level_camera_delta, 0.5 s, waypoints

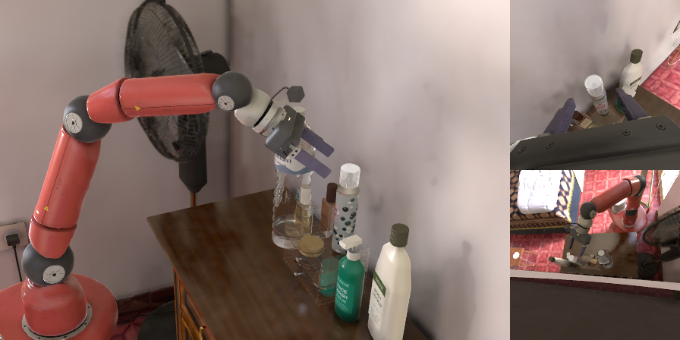R 148 648 1158, 81 57 -13, -16 0 -99, 75. Camera 1619, 1 50 86, 100 -2 0

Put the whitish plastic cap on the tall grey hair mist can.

R467486505500500500500
